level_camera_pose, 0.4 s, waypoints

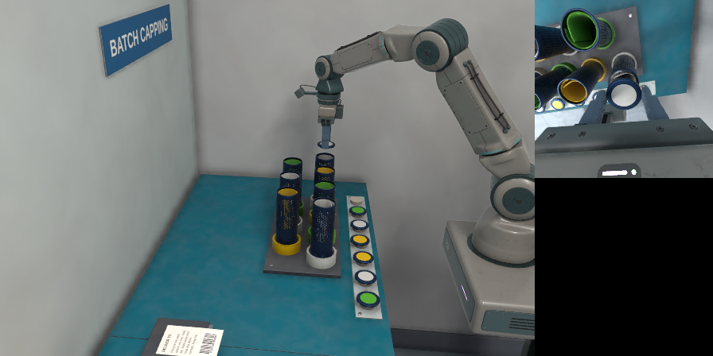R 180 520 1353, 0 100 -1, 20 1 98, 53. Base. Camera 756, 0 43 90, 100 0 0
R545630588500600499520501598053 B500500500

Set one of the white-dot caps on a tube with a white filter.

R545632588500600499520501598047
